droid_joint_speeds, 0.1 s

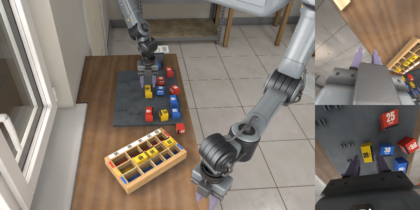R joints 5 71 -96 108 2 -36 48, 35 -367 78, 0 0 -100, -68 73 0, 45. L joints 5 -2 1 92 -21 -97 20, 460 213 204, 0 0 -100, 0 -100 0, 30. Torso joints 622. Base. Camera 895 374 946, -59 -46 -66, -63 78 1

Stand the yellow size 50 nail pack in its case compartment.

[-0.03, -0.25, 0.03, -0.37, -0.04, 0.14, 0.04, 0.55, 0.00, 0.00, 0.00, 0.00, 0.00, 0.00, 0.00, 0.68, 0.001, 0.000, 0.000, 0.00]
